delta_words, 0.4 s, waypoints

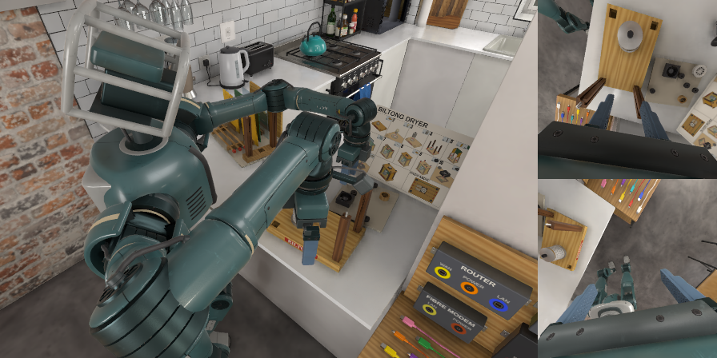R 63 461 390, 0 100 0, 4 0 -100, 110. L 232 609 730, 0 100 0, 60 0 80, 46. Base. Camera 899, 0 65 76, 100 0 0

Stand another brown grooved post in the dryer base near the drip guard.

R left 1 L left 90 down 2 away 125 cw 4 B500500500
